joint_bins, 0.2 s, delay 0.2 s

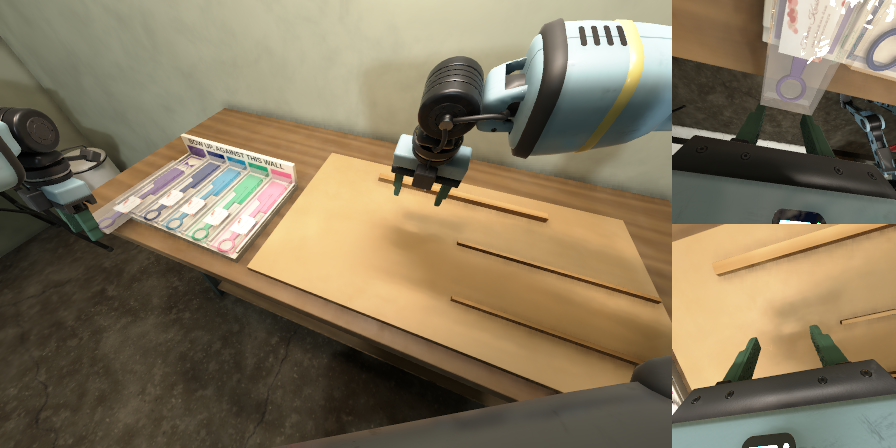R joints 145 40 -113 105 -91 79 -86, 558 -224 110, 23 -14 -96, -51 -86 0, 70. L joints 128 38 -113 43 102 -90 -28, 625 470 36, -18 11 -98, -52 -86 0, 49. Torso joints 322. Base. Head -8 49. Camera 218 -11 440, 65 -9 -75, -14 -99 0

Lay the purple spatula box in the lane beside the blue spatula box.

128 128 128 128 128 128 128 162 127 126 129 124 128 128 127 83 128 128 128 128 128 128
